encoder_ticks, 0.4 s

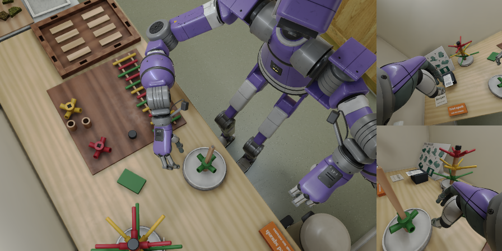R joints 75 36 -53 101 69 -57 33, 528 -8 126, -18 49 -85, 90 43 6, 44, tips 15 17 124, 24 76 125, 6 76 125, -10 40 66. L joints 120 59 -40 101 79 -115 33, 451 318 449, 0 0 -100, -100 0 0, 14, tips 15 -32 124, 23 -61 125, 6 -61 125, -10 -40 66. Torso joints 458. Base. Camera 817 237 1266, -32 -25 -92, -72 69 6
2900,2461,1445,3193,2835,1404,2428,44,15,17,124,24,76,125,6,76,125,-10,40,66,3411,2722,1593,3197,2944,737,2420,14,15,-32,124,23,-61,125,6,-61,125,-10,-40,66,458,0,0,2048

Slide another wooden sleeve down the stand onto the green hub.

2837,2551,1503,3213,2642,1440,2689,44,15,17,124,24,77,125,6,76,125,-10,40,66,3407,2723,1592,3199,2943,740,2420,14,15,-32,124,23,-61,125,6,-61,125,-10,-40,66,459,0,0,2048
